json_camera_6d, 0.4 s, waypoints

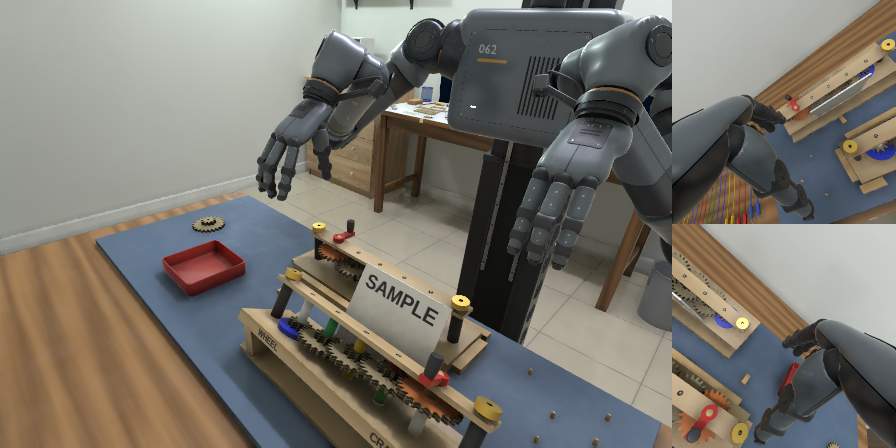R -57 -73 685, -3 89 45, -66 32 -67, 96, tips 17 -13 122, 29 106 124, 6 107 125, -18 107 121. L 253 7 484, -3 89 45, 66 -32 67, 96, tips 17 13 122, 29 -106 123, 6 -107 125, -18 -107 121. Camera 1260, 3 -89 -45
{"right": {"position": [-0.057, -0.073, 0.685], "rotation": [0.747, 0.320, -0.584, -0.665, 0.324, -0.673], "gripper": 0.096, "thumb": [0.017, -0.013, 0.122], "index": [0.029, 0.106, 0.124], "middle": [0.006, 0.107, 0.125], "ring": [-0.018, 0.107, 0.121]}, "left": {"position": [0.253, 0.007, 0.484], "rotation": [-0.747, -0.319, 0.583, 0.664, -0.324, 0.674], "gripper": 0.096, "thumb": [0.017, 0.013, 0.122], "index": [0.029, -0.106, 0.123], "middle": [0.006, -0.107, 0.125], "ring": [-0.018, -0.107, 0.121]}}

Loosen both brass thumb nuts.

{"right": {"position": [-0.057, -0.079, 0.694], "rotation": [0.736, 0.324, -0.594, -0.676, 0.319, -0.664], "gripper": 0.096, "thumb": [0.017, -0.013, 0.122], "index": [0.029, 0.106, 0.124], "middle": [0.006, 0.107, 0.125], "ring": [-0.018, 0.107, 0.121]}, "left": {"position": [0.250, 0.004, 0.490], "rotation": [-0.737, -0.324, 0.593, 0.676, -0.318, 0.665], "gripper": 0.096, "thumb": [0.017, 0.013, 0.122], "index": [0.029, -0.106, 0.123], "middle": [0.006, -0.107, 0.125], "ring": [-0.018, -0.107, 0.121]}}
